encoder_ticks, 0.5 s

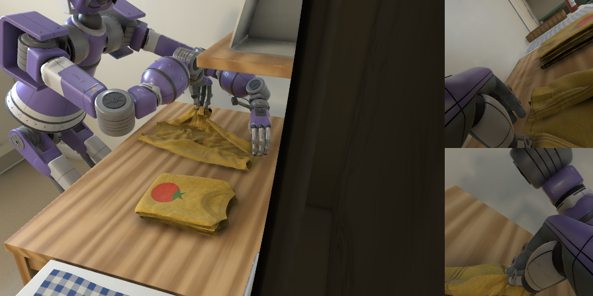R joints 103 16 -72 105 79 -66 -9, 419 138 96, 0 6 -100, -3 100 6, 0, tips 16 41 125, 22 49 125, 8 50 125, -13 47 122. L joints 98 28 -70 60 118 -43 -63, 668 37 26, 16 -37 -91, -37 84 -41, 24, tips 15 -27 124, 21 -66 125, 4 -66 125, -13 -67 121. Torso joints 324. Base. Camera 940 -932 592, -32 81 -49, 92 39 3
3221,2227,1231,3237,2950,1294,1950,0,16,41,125,22,49,125,8,50,125,-13,47,122,3162,2372,1256,2734,3394,1556,1335,24,15,-27,124,21,-66,125,4,-66,125,-13,-67,121,324,0,0,2048

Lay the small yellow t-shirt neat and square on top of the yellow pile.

3223,2229,1233,3246,2945,1292,1966,0,21,79,104,18,27,114,5,38,119,-13,48,122,3161,2368,1258,2727,3396,1554,1330,27,16,-24,125,21,-67,125,4,-66,125,-13,-67,121,324,0,0,2048
